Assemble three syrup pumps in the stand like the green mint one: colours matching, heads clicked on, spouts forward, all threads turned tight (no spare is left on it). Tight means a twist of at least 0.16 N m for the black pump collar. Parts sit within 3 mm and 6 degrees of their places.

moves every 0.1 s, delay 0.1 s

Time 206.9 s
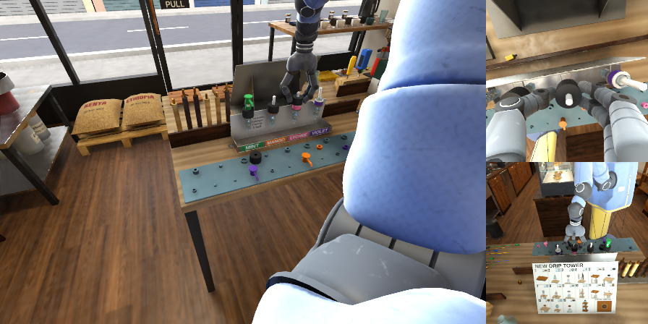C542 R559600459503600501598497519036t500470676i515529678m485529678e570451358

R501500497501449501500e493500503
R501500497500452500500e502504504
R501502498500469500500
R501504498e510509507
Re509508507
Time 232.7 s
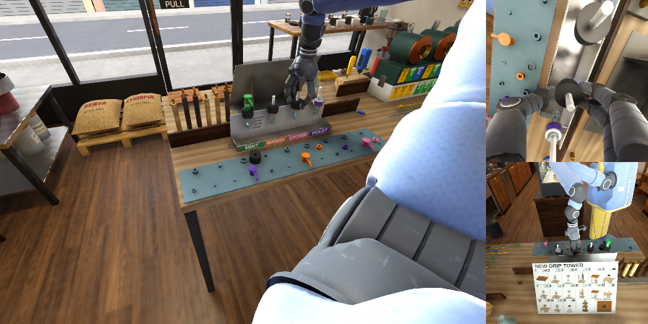C542 R560604459498600502450497587036t500470677i515529678m485528678e619493365

R499499499500513500500t500512496i500494498
hold
hold
R500499499
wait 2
R500498499t500506499i500497500m500496499
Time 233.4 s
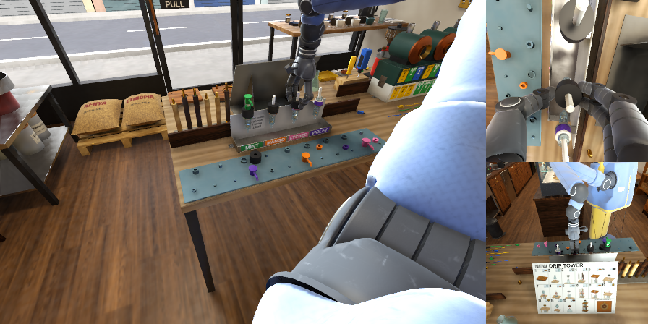C542 R560604459499600502464497593036t500470676i515528677m485529678e619492365

Rt500499500i500499500m500499500
R500497499t500499500i500501500m500501500
R500495499t500498500i500503500m500503500e499499501
R500489498t500497500i500504500m500504500e494488498
R500481498t500495500i500506500m500506500e488478494
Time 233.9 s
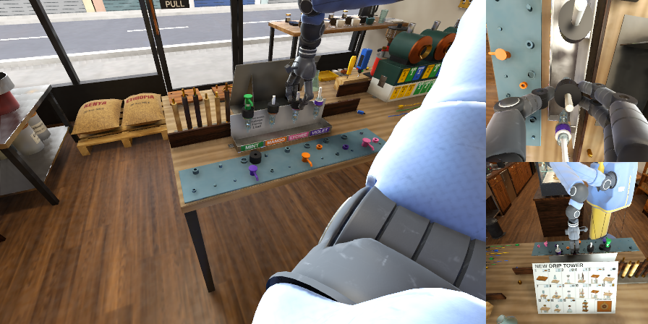C542 R560604458499600502465497593040t500468677i515530678m485531678e619491365

R500471495t500495500e489476491
R500464492e494480490
R496460484500499501500e500482487
R490464474500498500500e501481483
R481472464500497500500e495473479
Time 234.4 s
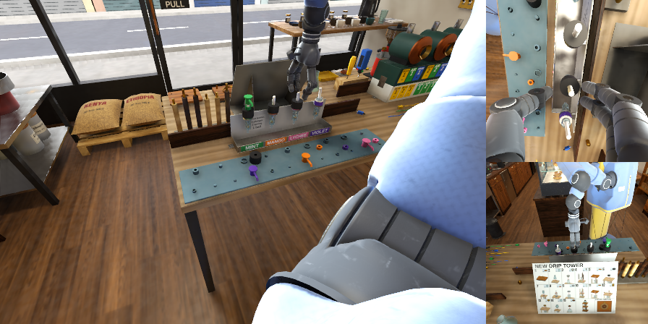C542 R560590455498600503464497593052t500462677i515536678m485536678e616479358

R473484456499496500500e496476481
R467498452499495500500e501490489
R464509452499494500500
R463519454499494500500
R463525457499494500500
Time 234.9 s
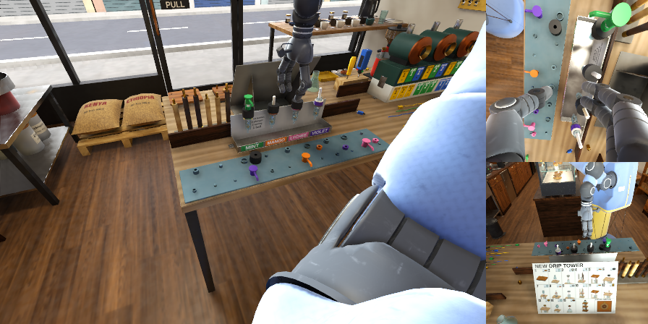C542 R546584435499600503457497590052t500462677i515536678m485536678e617470350

R463531460499494500500e498513515
R463534462499494501500e495514518
R466538466499495501500
R468542470499495501500
R472545478500496501500e492531532
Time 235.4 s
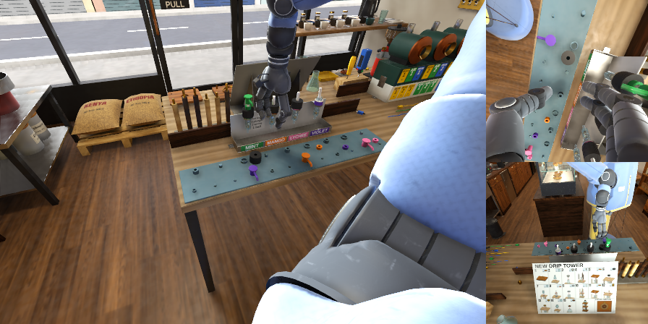C542 R527601415499600502448498586052t500462677i515536678m485536678e614475357

R477543485500497501500e491531531
R484539493e489528527
R489531498500499501500e491520520
R494522500
R499513500
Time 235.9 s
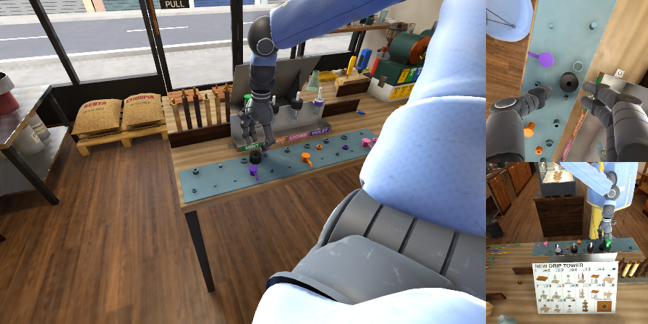C542 R516622408499600502444498583052t500462677i515536678m485536678e607486370

R501506499
R500501499
hold
hold
hold
hold
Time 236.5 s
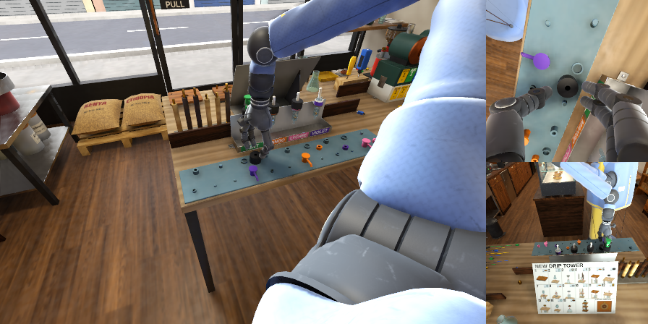C542 R516627409499600502444498583052t500462677i515536678m485536678e607489372

hold
R500505498
R500512498
R500517499
R500517499
R500513499
R500509498
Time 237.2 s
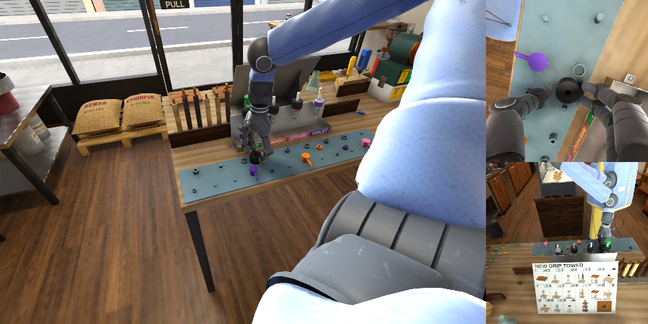C542 R516633409499600502444498583052t500462677i515536678m485536678e606492375

hold
hold
hold
R500499499t500505500i500495500m500495500
hold
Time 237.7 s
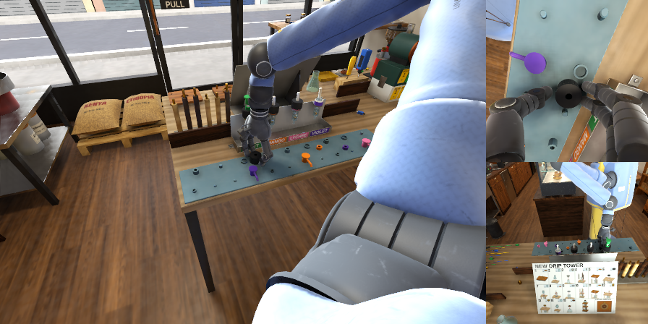C542 R516636409499600502444498583052t500462677i515536678m485536678e605493376

Rt500505500m500495500
Rt500505500i500496500m500495500
Rt500505500i500496500m500495500
Rt500505500i500496500m500494500
Rt500502499i500499500m500498499
Rt500506498i500497499m500496498
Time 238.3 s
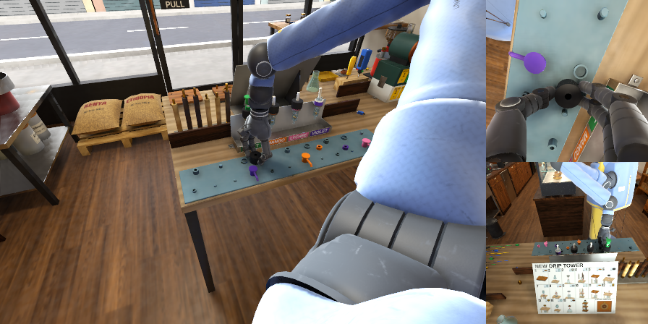C542 R516636409499600502444498583038t500469677i515530678m485529679e605493376

Rt500511496i500493498m500493497
Rt500512497i500492498m500491498
R500494498t500511497
R501487498
R503476497500498500500
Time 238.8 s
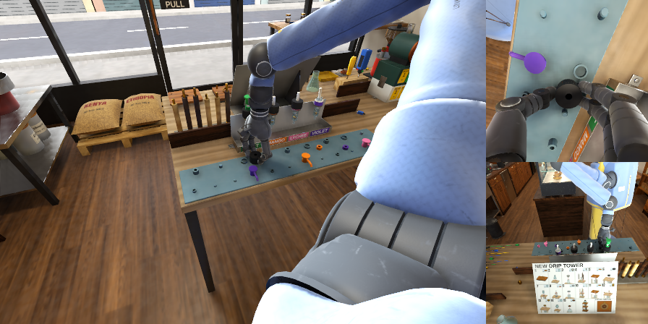C542 R516636409499600502444498583036t500471676i515529678m485529678e606493376

R507465497500496500500
R513457500500492500500e515482478
R519453506500487499500
R526453512500483499500
R531455518500480499500
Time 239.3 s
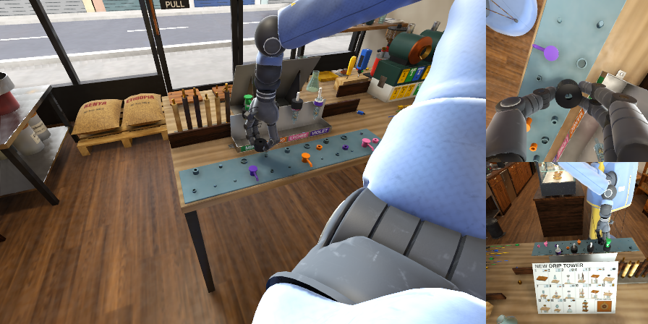C542 R521618409498600502435498576036t500471676i515529678m485529678e612485366

R537457523500478499500
R540460527500476499500e510479473
R542464530501474499500e504479476
R542467532501473499500e499480481
R542471533500474499500e495481486
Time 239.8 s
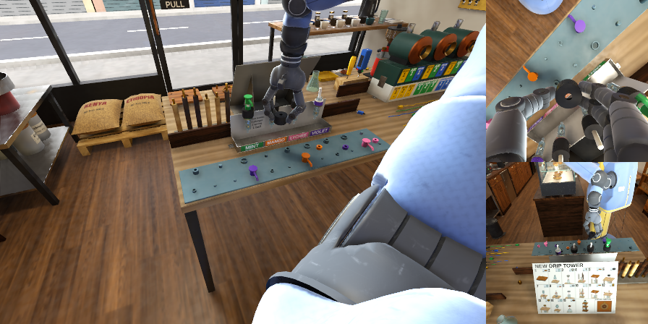C542 R540597422497600501410497544036t500471676i515529678m485529678e620475351

R543475535500474499500e490483492
R544477537501474499500e487484495
R544479537501475499500e484486500
R544482538501477499500e481489506
R543485539501479499500e479492511
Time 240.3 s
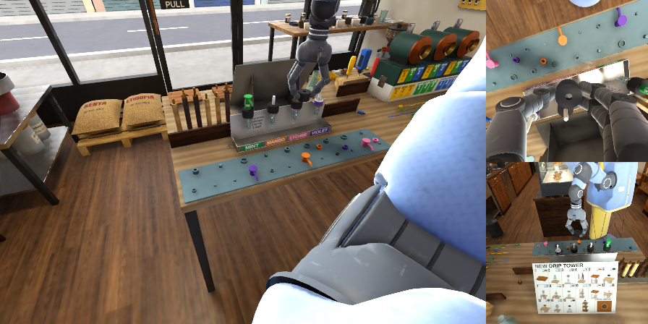C542 R563585441497600499400497498036t500471676i515529678m485529678e615465345

R542489541501481499500e477497517
R539493540501485499500e478502521
R532499536501490499500e480508524
R522506529501495499500e486513524
R513511522e491515522
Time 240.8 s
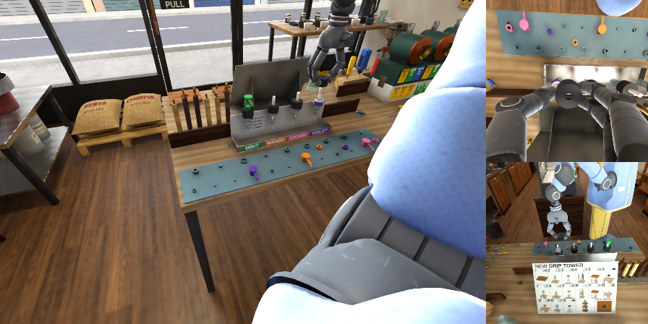C542 R583580461497600498405497469036t500471676i515529678m485529678e604463352

R505512511e497513515
R501509503
hold
hold
R499498498501500500500
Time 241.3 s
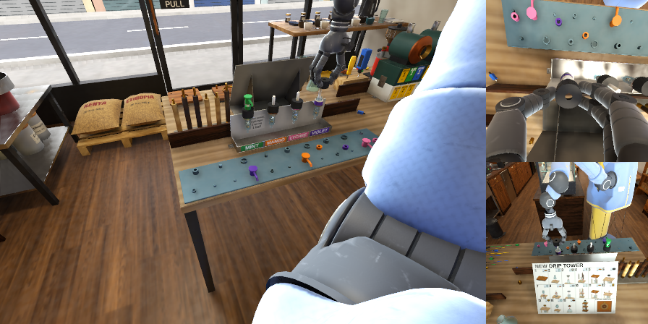C542 R587586468498600499406498467036t500471676i515529678m485529678e602467358

hold
hold
hold
hold
R498506501499500501500
R497514502498500501500
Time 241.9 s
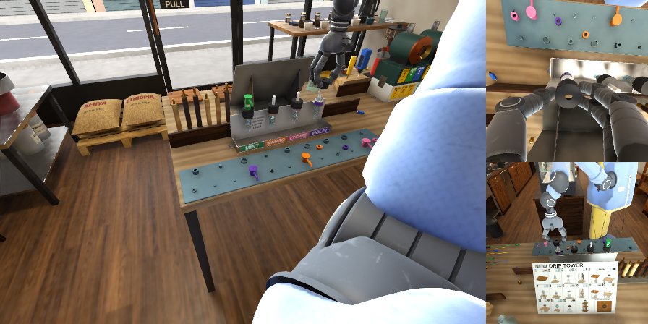C542 R587586468498600499406498467036t500471676i515529678m485529678e603467357

R497518502
R499515500
R500509498
R500505497
R499503498
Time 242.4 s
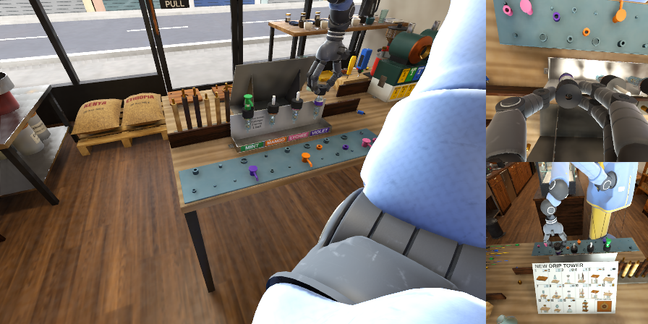C542 R586594469497600497406496467036t500471676i515529678m485529678e603471361

R499504498
hold
hold
hold
hold
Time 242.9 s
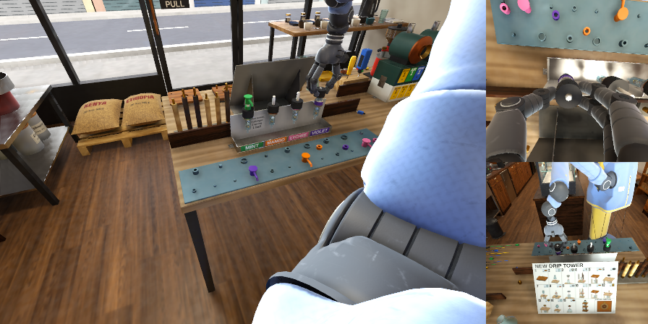C542 R586596469497600497406496467036t500471676i515529678m485529678e604473362

R500498499
R500499499500488500500
R500500499500468500500
R500500499501452500500
R500500499501446500500
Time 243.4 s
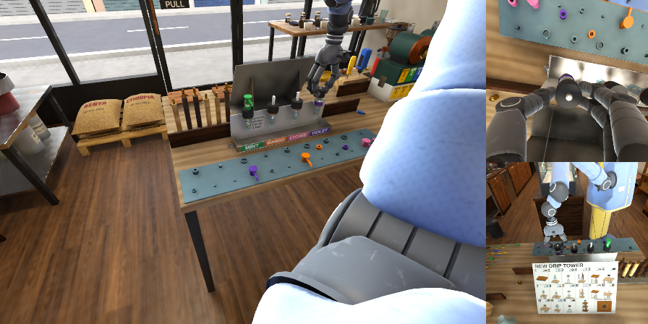C542 R586596469498600497414496449036t500471676i515529678m485529678e600471362

R500500498500446500500
R500500498501447500500
R499501498501446500500e467489505
R500500497501446500500
R499500497501445500500
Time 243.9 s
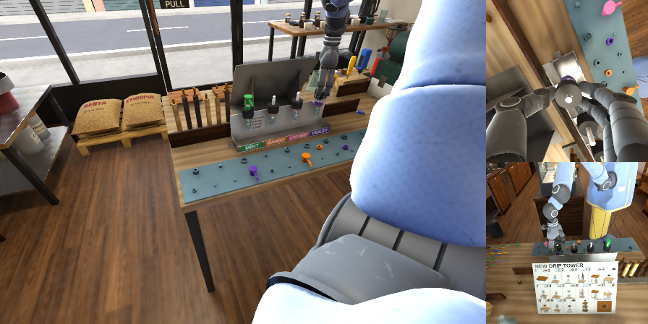C542 R586598469501600496494496400036t500471676i515529678m485529678e585462363

R499500497501447500500
R500501497500446500500
R500500497500446500500
R500501496501446500500
R500500496501446501500
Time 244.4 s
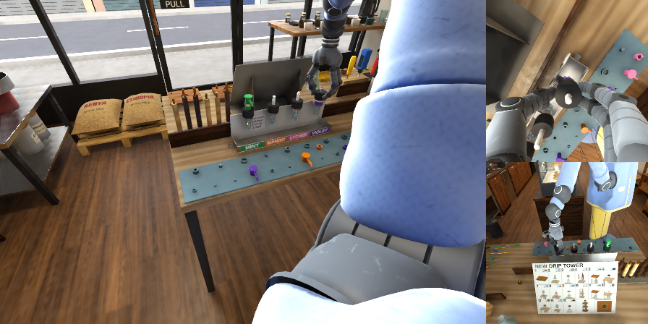C542 R586599469504600498580496440036t500471676i515529678m485529678e568456363

R500500497501448500500e483502506
R500500497500450500500e494503506
R500501497500450500500e502504504
R501501497500450501500e505505504
R501501497501449500500e505506504
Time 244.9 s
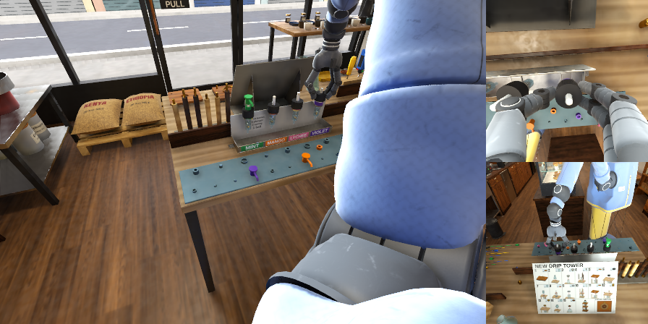C542 R586600468504600502596496529036t500471676i515529678m485529678e561454363

R501499498501450500500e504505505
R500500497501453500500e503506506
R500502498500471500500
R500503498
Rt500509498i500491497m500490497
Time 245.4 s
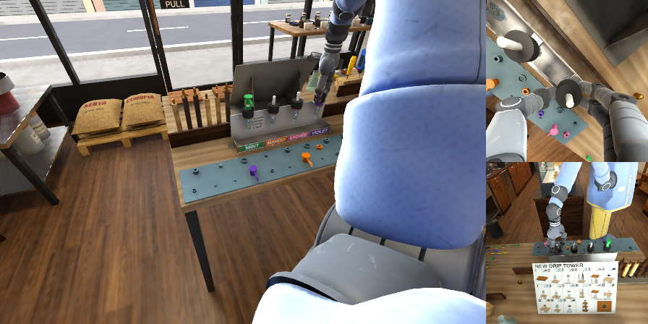C542 R586601467500600504546496589036t500471676i515529678m485529678e561454363

R500501498
hold
hold
R500501499500523500500
R500501500500546500500
R500501500500558500500
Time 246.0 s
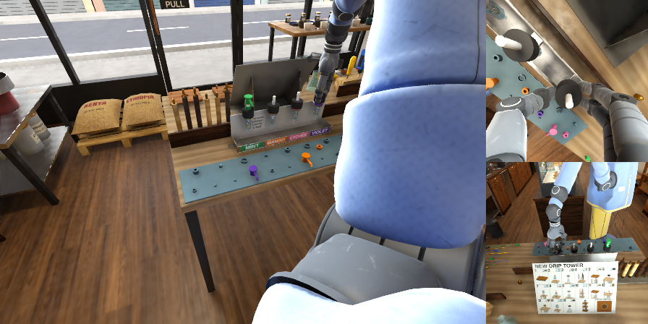C542 R586602468501600504554496584035t500471676i515529677m485529678e562454363

R499501500500559500500
R499501500500559500500
R500501500500559500500
R500501500500558500500
R500501501500559500500e530521509
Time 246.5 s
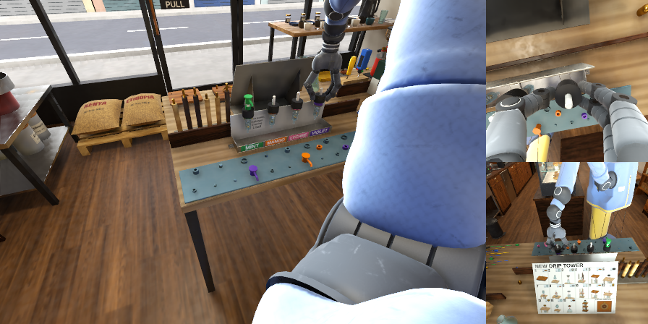C542 R586602468503600501600497497036t500470677i515528677m485529678e576457363

R500500501499559500500
R501500501499559500500
R501500501499558500500
R501500500500558499500
R501500500500558499500
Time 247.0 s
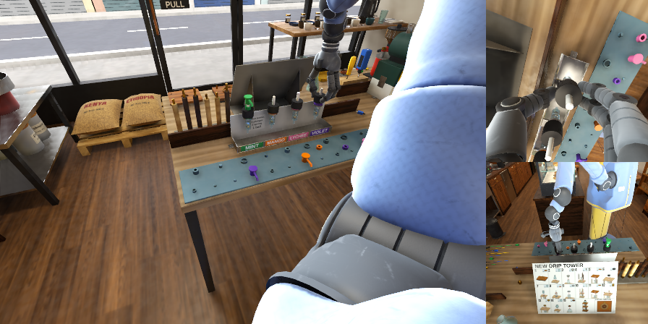C542 R586602469502600497548497412035t500471677i515529677m485529678e591466364

R501500500500558500500
R502500500499559501500
R502500499499559500500
R501500499499558500500
R501500499500557500500
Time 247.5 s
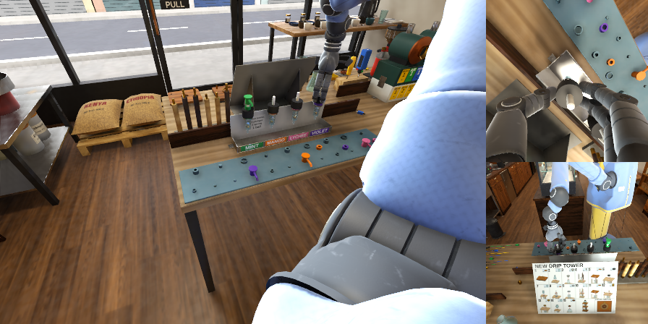C542 R587602469499600496450496414035t500472676i515530677m485530678e606478365

R501500499500556500500
R501500499499556500500
R500500499499555501500
R500500499500554501500
R500500498500553500500
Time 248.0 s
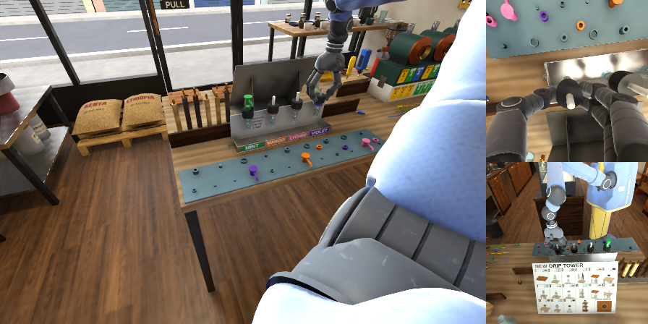C542 R587602468496600498400496495036t500472676i515530677m485530678e620491365

R500500499499552500500e512522502
R500500499499551500500
R500500499500552500500
R500500499500552501500
R500500499500551501500
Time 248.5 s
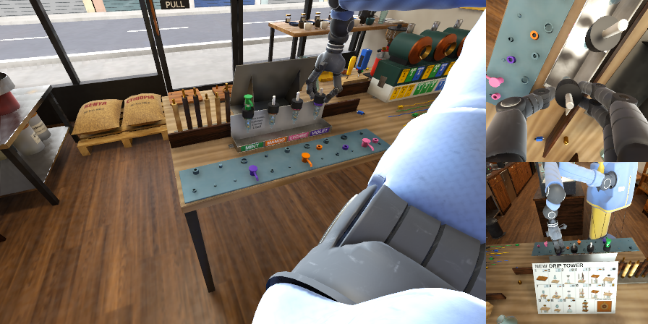C542 R587602468497600502436497577036t500470677i515529677m485528678e628502364

R500500499500551500500
R499500499500550500500t500510497i500493499m500492498e499504503
R499500499500548500500e496497502
R500500499500542500500
R500500499501526500500
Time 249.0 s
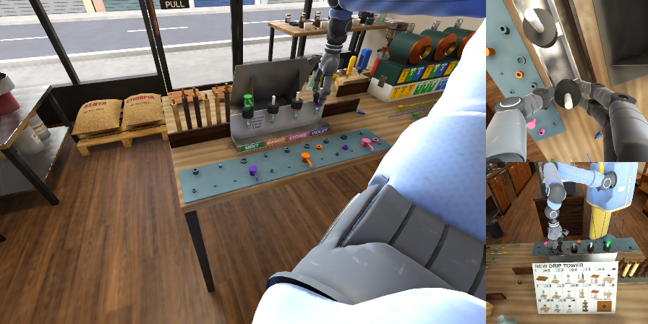C542 R586602468499600503518497598036t500470677i515528677m485528678e629506364

hold
hold
R501500498500501500500i500495498m500493498
R500500498500500500500t500505499i500497499m500497499e497497501
R500500497t500499500i500500501m500501500e495493501
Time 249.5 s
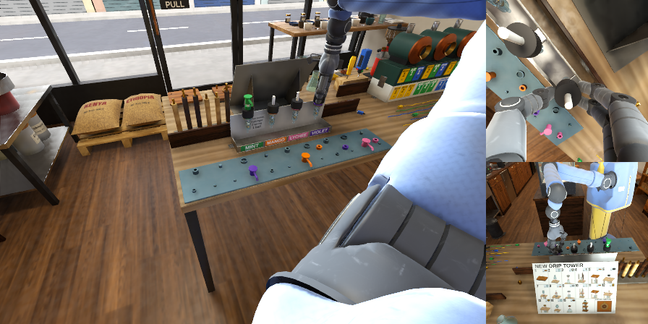C542 R586602468500600504539496592036t500470677i515528677m485528678e630507364

R500499497500499500500t500498500i500501500m500501500
R501500498500495500500t500497500i500502500m500502500
R501500498500479500500t500496500i500503500m500503500
R501499497501462500500t500494500i500506500m500507500
R501497498501453500500i500507500m500506500
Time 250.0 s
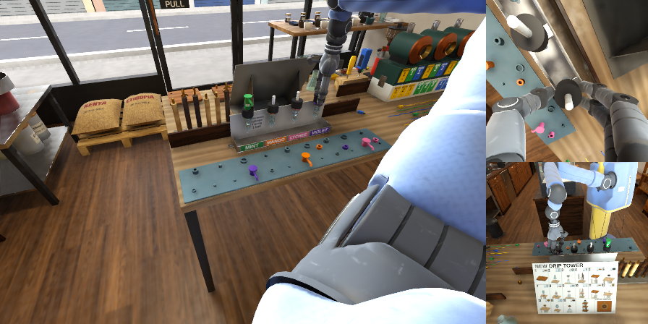C542 R586603467499600504519497598044t500465677i515531678m485531678e629504363

R502496498501450499500t500498500i500504500e490484501
R501498499500450499500e487482501
R501498499500449500500
R501499500500449500500
R502497500501448500500
